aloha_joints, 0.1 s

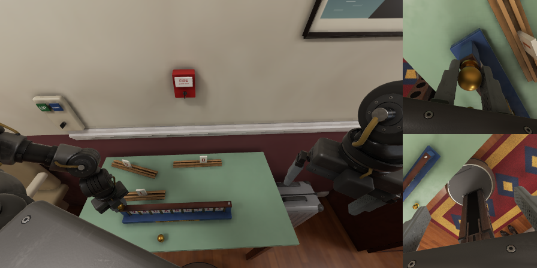R joints 141 23 -112 138 -54 30 -144, 362 -151 494, 0 0 -100, -18 -98 0, 110. L joints 69 77 -118 127 -49 -32 -163, 263 438 124, 0 0 -100, 92 -39 0, 27. Torso joints 934. Head 20 45. Camera 145 28 813, 66 24 -71, 34 -94 0
[1.200, 1.336, -2.068, 2.213, -0.856, -0.555, -2.849, 0.25, 2.467, 0.394, -1.958, 2.410, -0.943, 0.529, -2.509, 1.00, 0.934, 0.350, 0.785]

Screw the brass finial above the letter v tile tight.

[1.197, 1.335, -2.062, 2.213, -0.860, -0.554, -2.766, 0.38, 2.466, 0.394, -1.959, 2.410, -0.943, 0.529, -2.510, 1.00, 0.934, 0.350, 0.785]
